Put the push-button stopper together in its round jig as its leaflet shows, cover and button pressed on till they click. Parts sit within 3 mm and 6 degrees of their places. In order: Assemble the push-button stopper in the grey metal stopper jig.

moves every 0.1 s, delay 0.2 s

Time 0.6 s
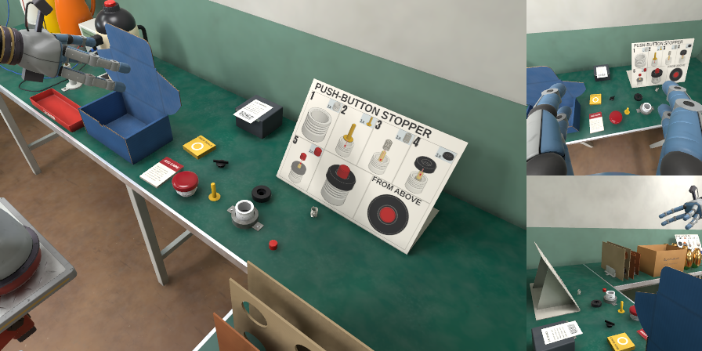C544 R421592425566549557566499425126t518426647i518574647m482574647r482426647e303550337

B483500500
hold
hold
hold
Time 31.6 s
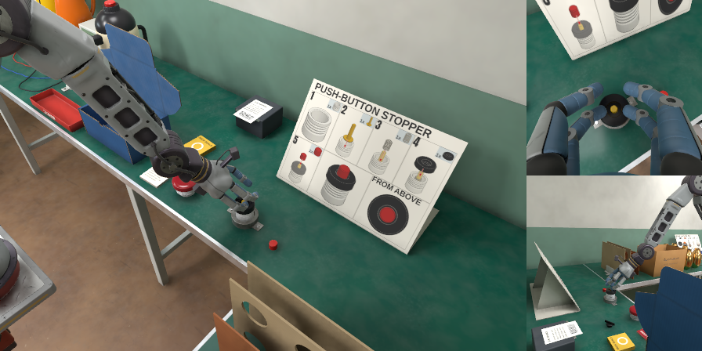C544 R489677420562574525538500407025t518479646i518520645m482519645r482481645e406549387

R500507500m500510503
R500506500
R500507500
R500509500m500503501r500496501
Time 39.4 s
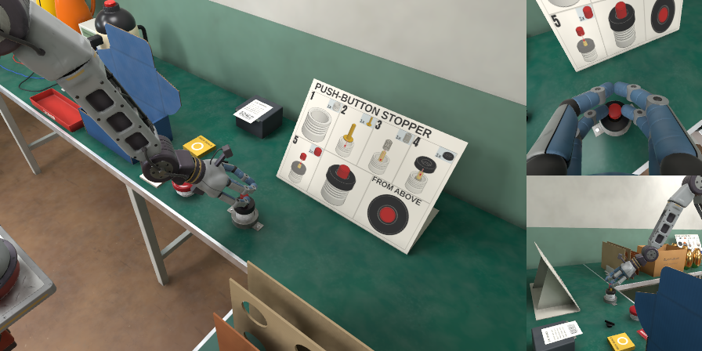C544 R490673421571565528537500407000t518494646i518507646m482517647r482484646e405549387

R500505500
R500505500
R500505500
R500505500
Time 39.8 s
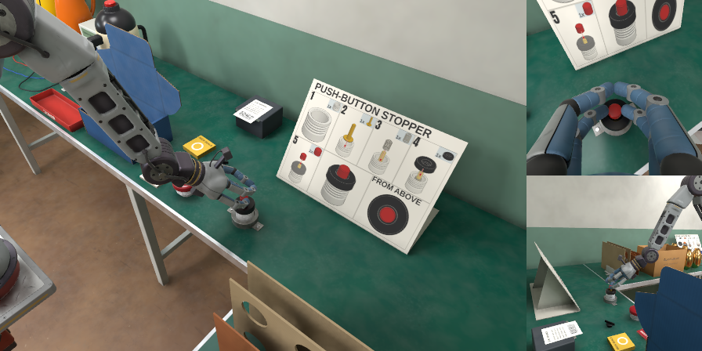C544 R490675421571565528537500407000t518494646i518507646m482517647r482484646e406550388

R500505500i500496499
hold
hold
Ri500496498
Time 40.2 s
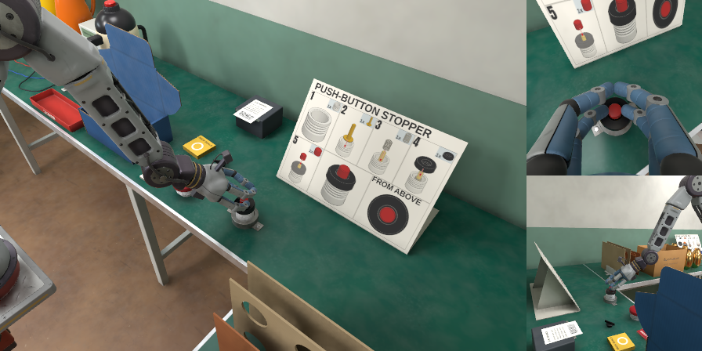C544 R490677421571565528537500407000t518494646i518507646m482517647r482484646e408551388

hold
Rt500502499i500497498r500504499
Rt500497500i500502499m500498499r500501499
Rt500488501i500512501m500503500r500496500
Rt500482500i500518501m500506500r500493500
Rt500485500m500506500r500493500
Rt500492500
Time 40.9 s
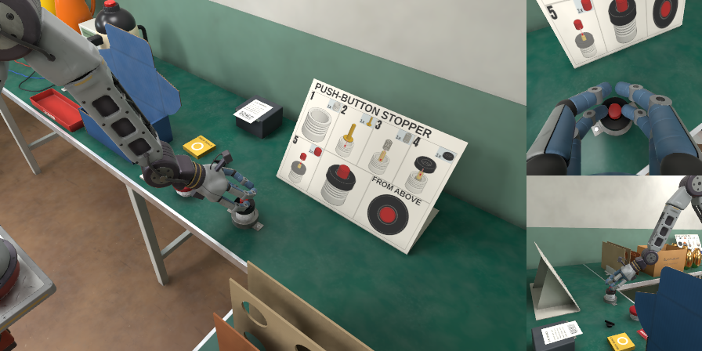C544 R490677421571565528537500407010t518487647i518512646m482519646r482482646e408551388

Rt500498500r500498500
hold
R500499500i500500499
R499496499
R498492499t500501500i500497500m500498500r500501500
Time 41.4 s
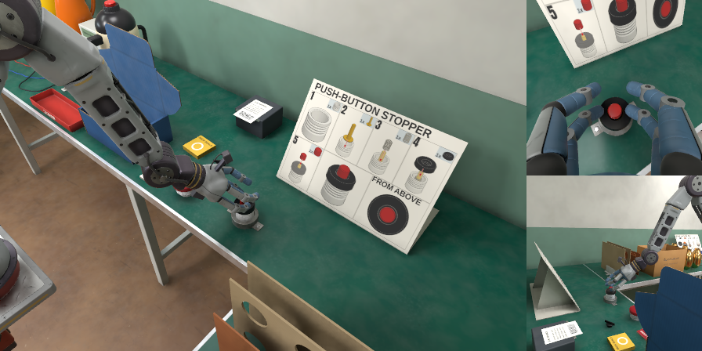C544 R490677421571565528537500407033t518475646i518525647m482524646r482476646e408551388

R498490499i500499500m500499500
R498491499t500506499i500492498m500491498r500508498
R499494499t500501500i500499500m500499500r500501500
Rt500501500i500499500m500498500r500501500
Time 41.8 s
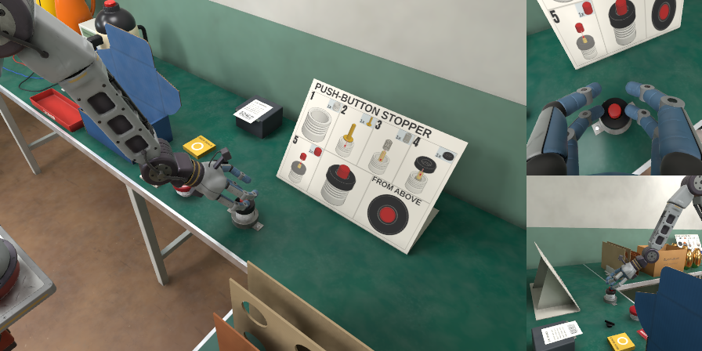C544 R489675421571565528537500407031t518476646i518523647m482523646r482477646e406550387

Rt500509497i500488496m500488496r500512496
Rt500500501i500500501m500500501r500500501
Rt500502501i500499501m500499501r500501501
Rt500501501i500500502m500500502r500500502
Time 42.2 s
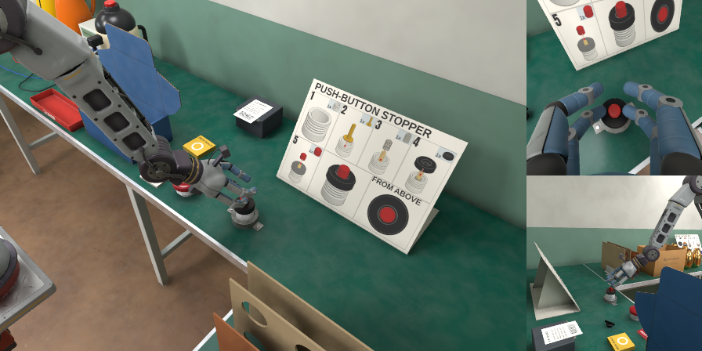C544 R489673420571565528537500407022t518480646i518519645m482518645r482482645e404549387

Rt500504500i500497501m500497501r500503501
Rt500505500i500496500m500496500r500504500
Rt500504500i500495500m500495500r500504500
Rt500504500i500495500m500495500r500505500
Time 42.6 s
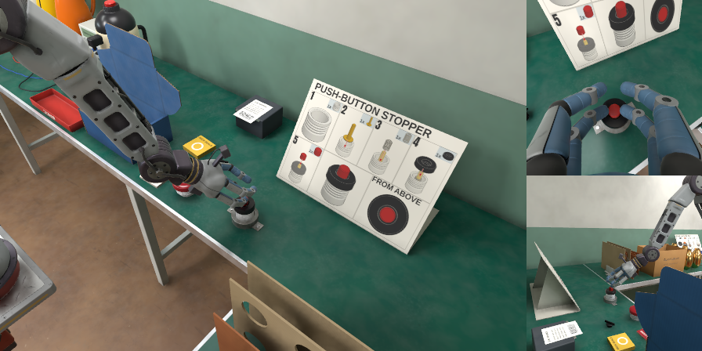C544 R489673420571565528537500407016t518484646i518516646m482515647r482484646e404549387

Rt500504500i500495500m500495500
Rt500504500i500495500m500495500r500505500
Rt500504500i500495500m500495500r500505500
Rt500504500i500495500m500496500r500505500
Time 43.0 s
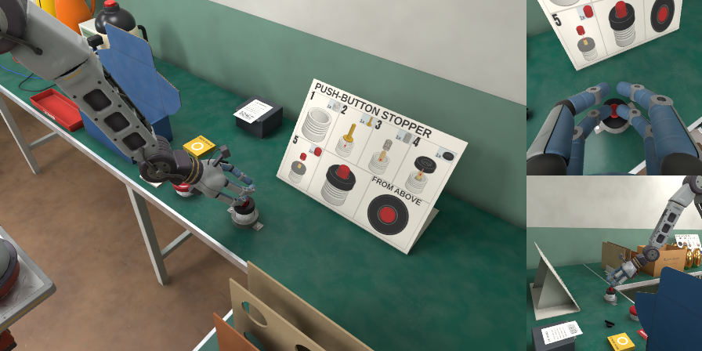C544 R489673420571565528537500407005t518489646i518510647m482510647r482489647e404549387

Rt500504500r500504500
Rt500504498i500493497m500492497r500507497
R500502500t500512494i500482490m500481490r500518490
R500505500t500506497i500489495m500489495r500511495
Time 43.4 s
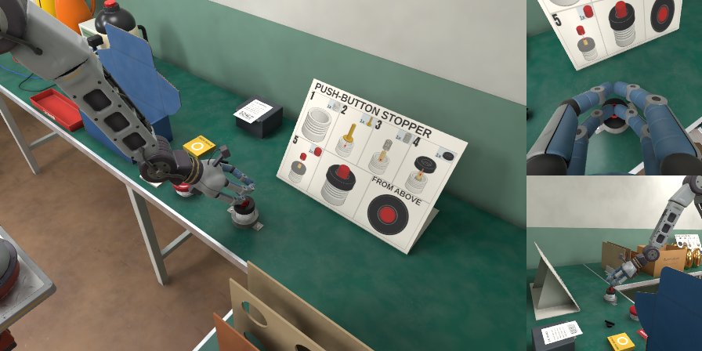C544 R489673420571565528537500407000t518493647i518507647m482507647r482493647e404549387

R500505500t500503499i500494498m500493497r500506498
R500504500i500495498m500494497r500505498
R500504500t500503499
R500505500m500495498r500505498
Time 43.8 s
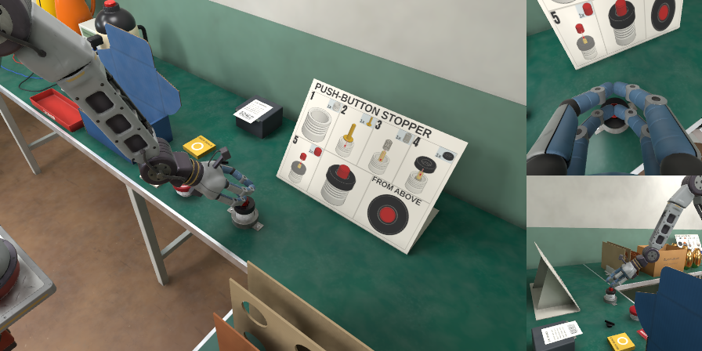C544 R489674420571565528537500407000t518493646i518506647m482505647r482494647e405549387

Rt500503499m500495498r500505498
R499506500i500495498
Rr500504498
Rt500503498
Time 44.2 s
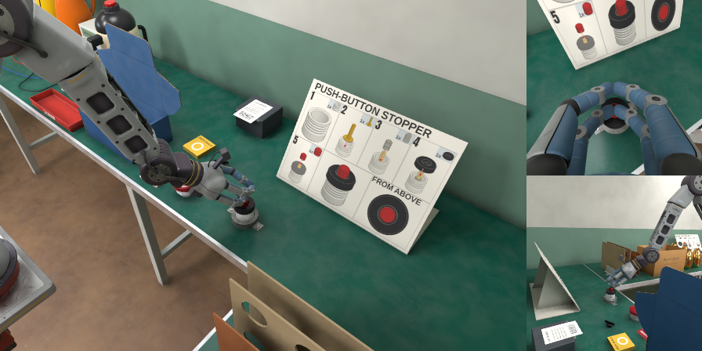C544 R489675420571564528537500407000t518493647i518506647m482505646r482494646e406550387

Rm500496498
Rt500502498r500504498
R500503500t500502499i500496498m500497499r500503499
R500497500t500490502i500509501m500509502r500491502
R500488500t500470503i500532503m500533503r500468503
R499477499t500462502i500546501m500547501r500454501
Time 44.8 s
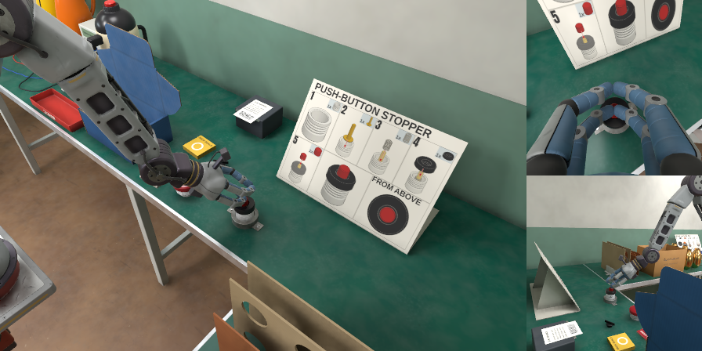C544 R489675420571564528537500407000t518493646i518505647m482505646r482493646e406550387

R498470499t500464499i500540499m500541499r500461499
R495465498t500479497m500524497
R492463497t500491498m500509498
R490466496i500503499r500497499
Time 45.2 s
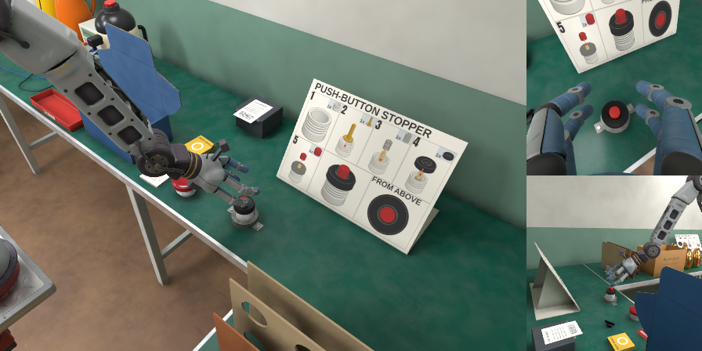C544 R488667420571565528537500407072t518456649i518544649m482545649r482454649e400545385

R490473496
R492480497r500501500
R494486497m500499500
R497493499
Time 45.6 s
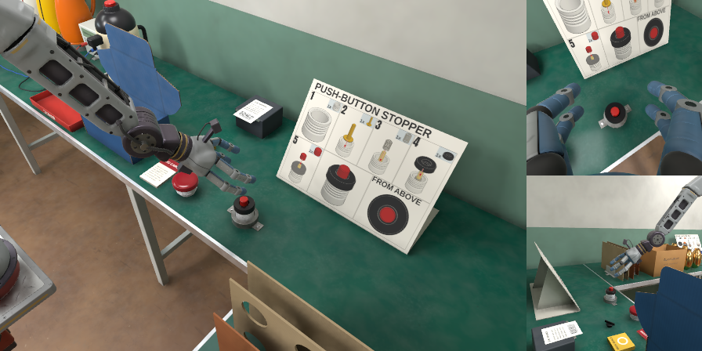C544 R485653419571565528537500407091t518447647i518553647m482554647r482446647e387538380

hold
Rm500499500
hold
hold
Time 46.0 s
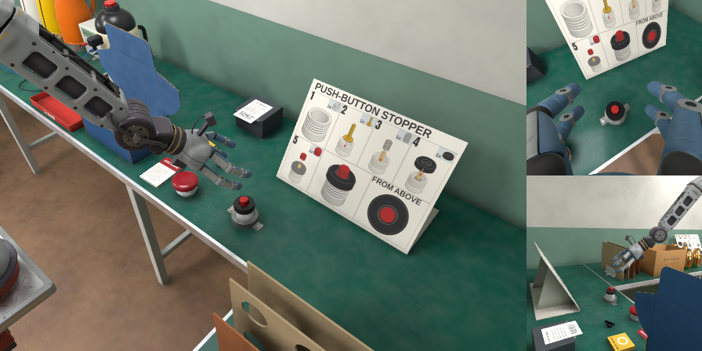C544 R483650418571565528537500407091t518447647i518553647m482554647r482446647e383536378

hold
hold
hold
hold
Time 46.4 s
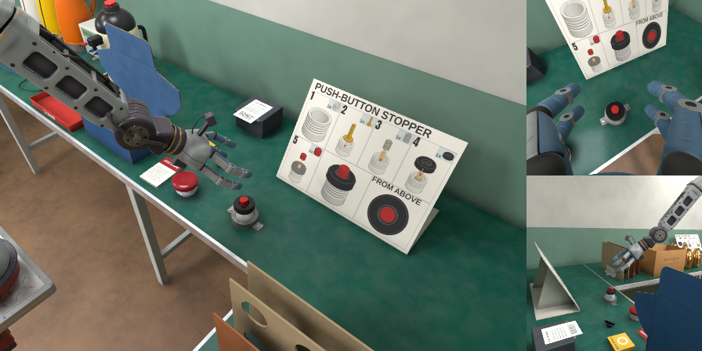C544 R483650418571565528537500407091t518447647i518553647m482553647r482446647e383536378

hold
hold
hold
hold
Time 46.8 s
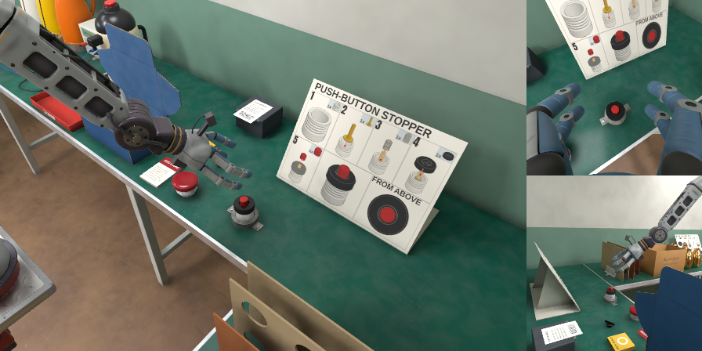C544 R483650418571565528537500407091t518447647i518553647m482553647r482446647e383536378

done
